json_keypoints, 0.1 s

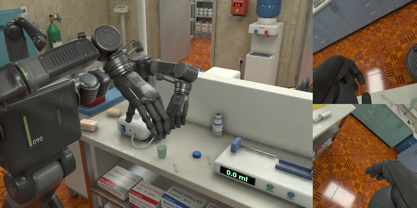R 473 38 393, 0 0 -100, 100 0 0, 96, tips 15 -12 123, 21 106 124, 4 106 125, -13 107 122, -28 104 102. L 324 371 181, -7 2 -100, -28 96 4, 8, tips 17 -31 106, 18 -63 108, 6 -44 74, -10 -40 66, -21 -39 60. Camera 893 -465 750, -55 72 -42, 80 60 -3
{"right": {"points": [472.8, 38.4, 513.4, 414.7, 38.2, 393.5, 530.7, 38.2, 393.4], "thumb": [14.9, -12.0, 123.1], "index": [21.1, 105.6, 124.2], "middle": [3.9, 106.3, 125.3], "ring": [-12.6, 106.7, 121.6], "little": [-28.2, 104.3, 102.2]}, "left": {"points": [332.4, 368.4, 300.2, 320.6, 383.8, 181.0, 328.3, 357.2, 180.0], "thumb": [17.1, -30.6, 106.1], "index": [17.8, -63.1, 107.9], "middle": [6.2, -43.5, 74.2], "ring": [-9.7, -40.1, 66.2], "little": [-21.4, -39.4, 59.9]}}

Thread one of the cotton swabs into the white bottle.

{"right": {"points": [472.9, 38.3, 513.3, 414.8, 38.3, 393.4, 530.8, 38.2, 393.3]}, "left": {"points": [339.4, 364.2, 275.0, 328.8, 381.5, 155.9, 331.8, 353.5, 154.9], "thumb": [17.1, -30.5, 106.1], "index": [17.7, -63.3, 107.9], "middle": [6.2, -43.5, 74.8], "ring": [-9.8, -39.5, 66.2], "little": [-21.5, -39.5, 60.0]}}
